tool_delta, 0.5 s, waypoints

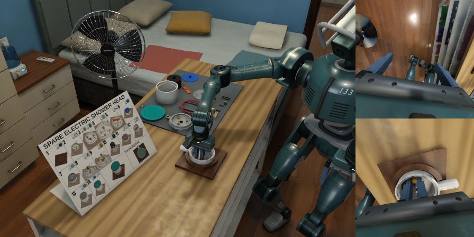R 86 961 972, 1 100 0, -89 1 45, 12. L 490 765 639, 0 100 0, -76 0 65, 110. Base. Camera 1802, 0 61 79, 100 0 0

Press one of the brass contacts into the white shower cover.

R500500514500500500488 L500501500 B500500500
